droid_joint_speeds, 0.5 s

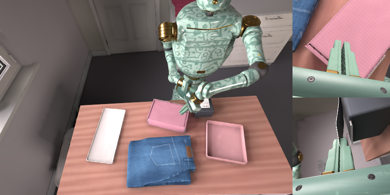R joints -33 -4 -8 126 -111 50 -16, 313 -40 95, 68 73 -6, -5 -3 -100, 0. L joints 88 1 -94 78 -116 58 -13, 493 -171 151, 13 -55 -82, -97 -24 0, 3. Torso joints 314. Base. Camera 1020 -289 1038, -58 -9 -81, -2 100 -9

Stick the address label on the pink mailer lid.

[0.08, 0.00, 0.22, 0.33, -0.31, 0.14, 0.52, 1.00, 0.00, 0.00, 0.00, 0.00, 0.00, 0.00, 0.00, 0.94, 0.000, 0.000, 0.000, 0.000]
